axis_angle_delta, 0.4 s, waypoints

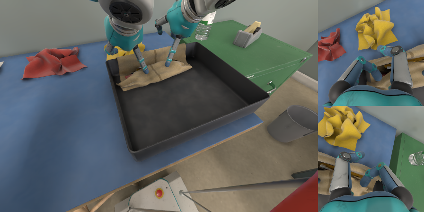R 512 -247 92, 75 0 -66, -27 -91 -31, 43, tips 0 -28 123, -17 0 79, 0 28 123, -98 0 107. L 512 -96 90, 75 -2 -66, 24 -93 30, 43, tips 0 28 123, -17 0 79, 0 -28 123, -99 0 106. Base. Head -26 52. Camera 144 -33 254, 56 -27 -78, -44 -90 0

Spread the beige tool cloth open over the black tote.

right position: 0.0 0.0 -0.2; gripper: 4.2; thumb: 0.0 0.0 0.0; index: 0.0 0.0 0.0; middle: 0.0 0.0 0.0; ring: -0.1 0.0 -0.1
left position: 0.0 0.0 -0.1; rotation: 0.41 -0.91 0.11 0.2; gripper: 4.4; thumb: 0.0 0.0 0.0; index: 0.0 0.0 0.0; middle: 0.0 0.0 0.1; ring: -0.1 0.0 -0.1
base: 0.0 0.0 0.0
